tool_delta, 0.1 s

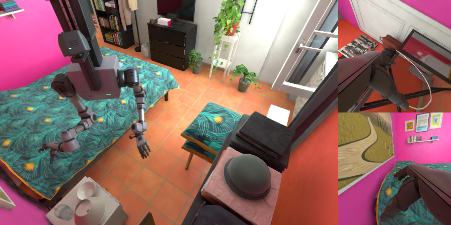R -821 999 561, -61 68 -39, -72 -28 64, 96, tips 15 -12 123, 26 105 124, 5 106 125, -16 106 122, -40 102 103. L -194 1146 658, 46 71 -54, -4 62 79, 96, tips 15 12 123, 26 -105 124, 5 -106 125, -16 -106 122, -40 -102 103. Base. Camera 1531, -1 73 69, 100 1 0

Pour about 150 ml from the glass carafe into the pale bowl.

R499500500500500500500i500500500 L500501500500500500500 B510534562
